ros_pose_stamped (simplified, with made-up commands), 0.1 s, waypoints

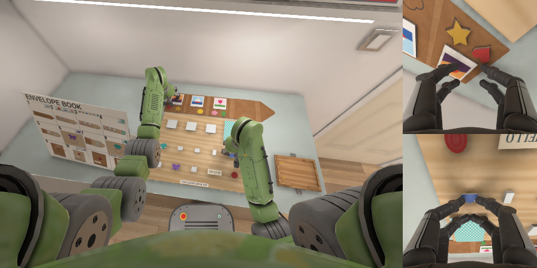R 383 -142 41, 20 -3 -98, 14 99 0, 18, tips 18 -16 147, 18 18 147, -18 7 144, -18 -7 143. L 703 174 27, 40 -2 -92, -38 91 -19, 39, tips 18 27 145, 18 -28 146, -18 -28 146, -18 28 146. Base. Head 0 60. Camera 98 0 688, 50 0 -87, 0 -100 0
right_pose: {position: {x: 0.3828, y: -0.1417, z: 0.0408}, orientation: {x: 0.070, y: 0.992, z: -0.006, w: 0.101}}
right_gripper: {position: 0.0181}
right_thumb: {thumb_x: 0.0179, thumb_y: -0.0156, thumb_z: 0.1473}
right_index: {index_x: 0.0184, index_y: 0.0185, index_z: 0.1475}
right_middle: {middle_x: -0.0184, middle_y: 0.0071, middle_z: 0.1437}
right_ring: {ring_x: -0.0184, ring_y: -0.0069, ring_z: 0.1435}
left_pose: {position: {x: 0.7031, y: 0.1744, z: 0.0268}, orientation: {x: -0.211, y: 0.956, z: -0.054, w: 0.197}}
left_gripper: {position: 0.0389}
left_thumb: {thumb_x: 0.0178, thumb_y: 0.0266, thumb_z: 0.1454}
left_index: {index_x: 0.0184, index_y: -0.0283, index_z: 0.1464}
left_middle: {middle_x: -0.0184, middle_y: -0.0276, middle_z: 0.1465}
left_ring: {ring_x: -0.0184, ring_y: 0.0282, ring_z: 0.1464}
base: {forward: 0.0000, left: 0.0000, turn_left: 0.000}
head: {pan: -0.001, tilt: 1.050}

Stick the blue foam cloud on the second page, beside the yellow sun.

right_pose: {position: {x: 0.3885, y: -0.1378, z: 0.0563}, orientation: {x: 0.065, y: 0.993, z: -0.005, w: 0.101}}
right_gripper: {position: 0.0032}
right_thumb: {thumb_x: 0.0180, thumb_y: -0.0068, thumb_z: 0.1443}
right_index: {index_x: 0.0184, index_y: 0.0053, index_z: 0.1429}
right_middle: {middle_x: -0.0184, middle_y: 0.0053, middle_z: 0.1431}
right_ring: {ring_x: -0.0184, ring_y: -0.0048, ring_z: 0.1427}
left_pose: {position: {x: 0.7031, y: 0.1734, z: 0.0222}, orientation: {x: -0.211, y: 0.956, z: -0.055, w: 0.196}}
left_gripper: {position: 0.0403}
left_thumb: {thumb_x: 0.0181, thumb_y: 0.0282, thumb_z: 0.1461}
left_index: {index_x: 0.0184, index_y: -0.0277, index_z: 0.1460}
left_middle: {middle_x: -0.0184, middle_y: -0.0277, middle_z: 0.1464}
left_ring: {ring_x: -0.0184, ring_y: 0.0283, ring_z: 0.1463}
base: {forward: 0.0000, left: 0.0001, turn_left: 0.000}
head: {pan: 0.002, tilt: 1.033}
